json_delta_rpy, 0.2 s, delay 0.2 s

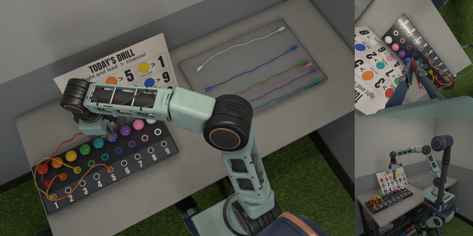R 449 290 266, -1 -2 -100, -90 44 0, 11. Base. Camera 88 214 1178, 31 -15 -94, -45 -89 -1

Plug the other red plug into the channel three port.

{"arm": {"position": {"x": -2.7, "y": 43.7, "z": 19.3}, "rotation": {"roll": 7.2, "pitch": -3.5, "yaw": -1.1}, "grip": 0.00}}
